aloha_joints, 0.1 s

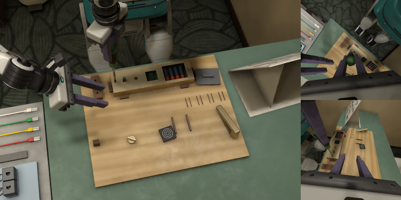R joints 90 62 -87 99 -52 67 -60, 465 -157 980, 0 71 -71, 100 0 0, 46. L joints 111 -5 -87 85 -69 92 -41, 348 -106 1018, -1 -1 -100, -75 66 0, 29. Torso joints 322. Base. Camera 957 -140 1904, -43 12 -89, 21 98 3
[1.938, -0.085, -1.527, 1.485, -1.200, 1.606, -0.709, 0.22, 1.571, 1.077, -1.518, 1.725, -0.903, 1.172, -1.043, 0.36, 0.322, 0.000, 0.000, 0.000]

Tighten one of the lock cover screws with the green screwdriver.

[1.886, -0.090, -1.484, 1.478, -1.241, 1.651, -1.162, 0.14, 1.571, 1.076, -1.518, 1.723, -0.902, 1.173, -1.044, 0.36, 0.321, 0.000, 0.000, 0.000]
